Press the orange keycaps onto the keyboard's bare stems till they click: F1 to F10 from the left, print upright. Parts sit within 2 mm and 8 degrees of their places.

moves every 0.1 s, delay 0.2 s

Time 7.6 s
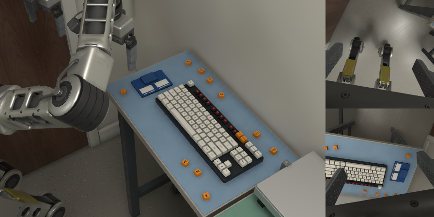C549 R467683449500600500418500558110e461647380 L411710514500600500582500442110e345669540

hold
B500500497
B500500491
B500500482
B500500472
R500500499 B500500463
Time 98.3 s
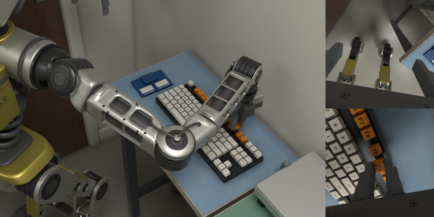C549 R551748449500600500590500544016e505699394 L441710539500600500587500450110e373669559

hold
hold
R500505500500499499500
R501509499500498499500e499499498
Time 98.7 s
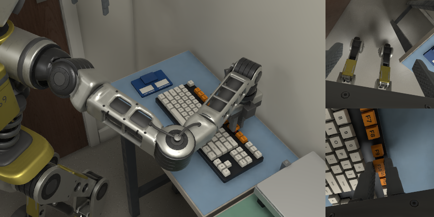C549 R551749449500600500584500554016e505699394 L441710539500600500587500450110e373669559

R501510499e499499498
R501509500e500500500
R500510500e499501499
R500513500e499501499
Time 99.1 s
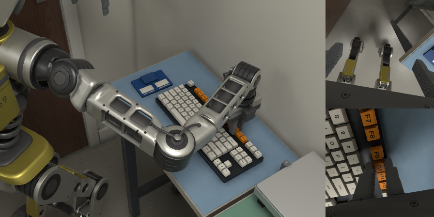C549 R551752449501600499583500555016e505699394 L441710539500600500587500450110e373669559

R500514500e499501499
Re499501499
hold
hold
R500507500
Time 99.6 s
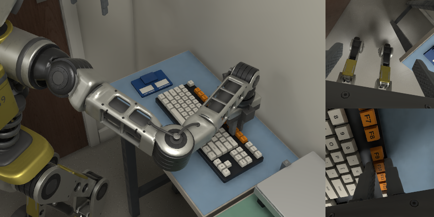C549 R551752449502600500584499555016e505699394 L440710539500600500587500450110e373669559

R500501500
R500500500
R500500501501500500510
R500500501501500500508
hold
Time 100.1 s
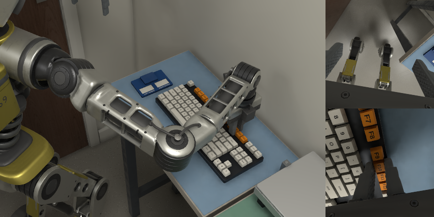C549 R551752449500600499584500555016e505699394 L441710539500600500587500451110e373669559

hold
hold
R500497500
R500494500500500501500
R500492500
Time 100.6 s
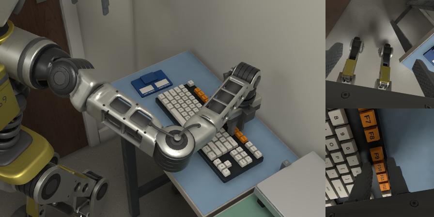C549 R551752449501600500584499555024e505699394 L441710539500600500587500450110e373669559

R500491500
R500494500
hold
hold
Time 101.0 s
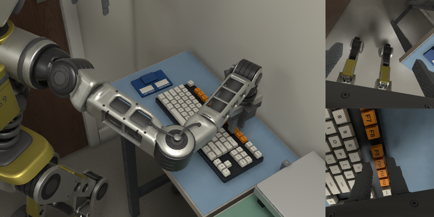C549 R551749449500600500584500555024e505699394 L441710539500600500587500450110e373669559

R500500500500500500476
hold
hold
hold
hold
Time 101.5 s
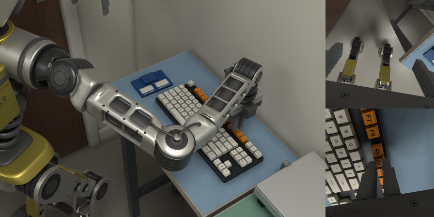C549 R551748449500600500584500555000e505699394 L441710539500600500587500450110e373669559

hold
R500503500
R500507499
R500508499
R500507500
R500508500
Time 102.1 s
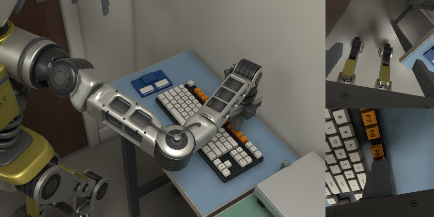C549 R551750449500600500584500555000e505699394 L441710539500600500587500450110e373669559

R500512500
R500515500
R500517500
R500517500
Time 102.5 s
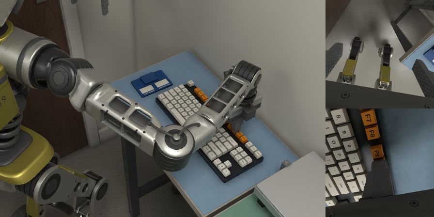C549 R551751449500600500584499555000e505699394 L440710539500600500587500450110e373669559

hold
hold
R500509500500500502500
R499502501
R499497501
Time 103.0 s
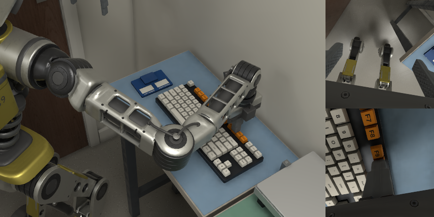C549 R551751449501600500584499555000e505699394 L440710539500600500587500450110e373669559

R499494501
R500494501
hold
hold
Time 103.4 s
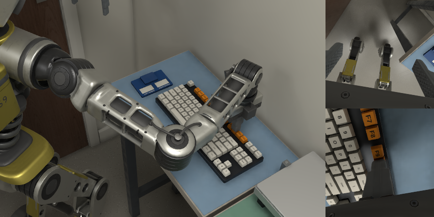C549 R551749449499600500584501555000e505699394 L441710539500600500587500450110e373669559

hold
hold
R500500500500500500524
hold
hold
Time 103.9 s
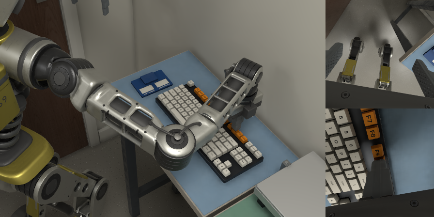C549 R551749449499600500584501555000e505699394 L441710539500600500587500450110e373669559

hold
R500499500
R500492499
R499482499
R494469497
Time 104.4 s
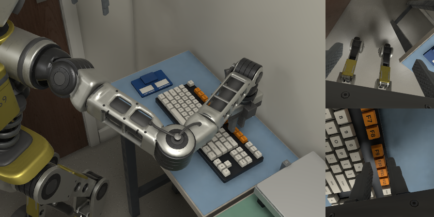C549 R551749449499600500584501555024e505699394 L441710539500600500587500450110e373669559

R488459492500500500536
R478459485e494505493
R471464480e489501485
R469472478499500501500e486494480
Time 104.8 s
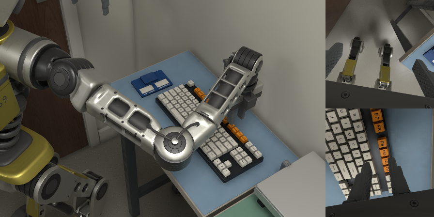C549 R549736447499600500583500555041e504700393 L441710539500600500587500450110e373669559

R471480480e484485477
R479488486e486487481
R487494492e492492490
R494497497
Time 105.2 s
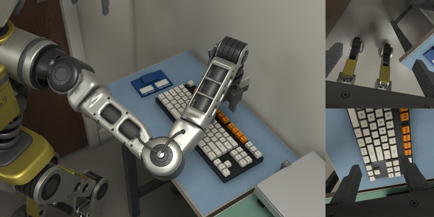C549 R536723438499600500584501555060e498698385 L441710539500600500587500450110e373669559

hold
hold
R500501500
hold
